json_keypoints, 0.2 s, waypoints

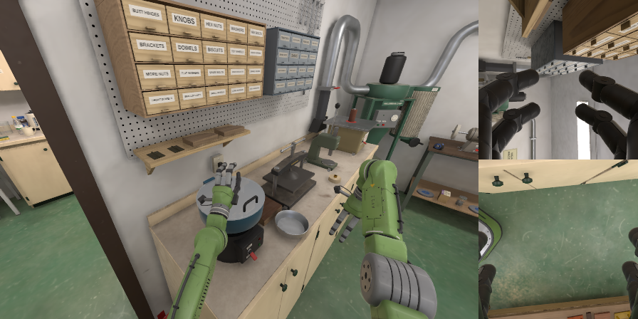R 630 -413 192, 12 6 -99, 65 -76 4, 126, tips 18 -74 147, 18 74 147, -18 74 147, -18 -74 147. L 704 22 390, 90 -20 38, -32 26 91, 36, tips 18 26 147, 18 -26 146, -18 -26 146, -18 26 146. Camera 126 -2 730, 89 -1 -45, -1 -100 0
{"right": {"points": [615.2, -419.9, 311.1, 582.4, -357.6, 189.6, 677.8, -468.1, 194.9], "thumb": [18.4, -73.8, 146.7], "index": [18.4, 73.6, 146.7], "middle": [-18.4, 73.6, 146.7], "ring": [-18.4, -73.6, 146.7]}, "left": {"points": [595.3, 46.3, 344.8, 694.9, 29.4, 415.4, 712.8, 14.5, 364.2], "thumb": [18.4, 26.4, 147.0], "index": [18.4, -25.8, 146.1], "middle": [-18.4, -25.8, 146.1], "ring": [-18.4, 25.7, 146.1]}}

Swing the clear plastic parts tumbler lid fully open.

{"right": {"points": [615.0, -419.7, 311.4, 582.4, -357.6, 189.6, 677.8, -468.1, 195.4]}, "left": {"points": [592.7, 62.0, 343.2, 686.5, 14.7, 407.6, 704.7, 11.9, 354.7], "index": [18.4, -26.1, 146.2], "middle": [-18.4, -26.1, 146.2], "ring": [-18.4, 26.0, 146.2]}}
